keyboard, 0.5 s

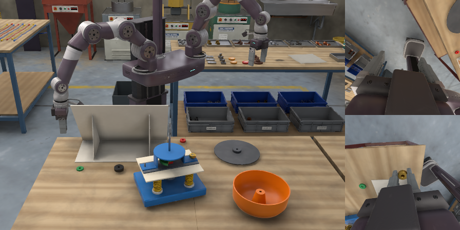R -505 826 1482, -4 100 -2, -17 2 99, 25. L 457 581 1810, 0 100 0, -74 0 -67, 94. Base. Camera 914, 1 45 89, 100 -2 0

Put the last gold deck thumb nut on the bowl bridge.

R> a51 r97 s34 k3 j4 x25
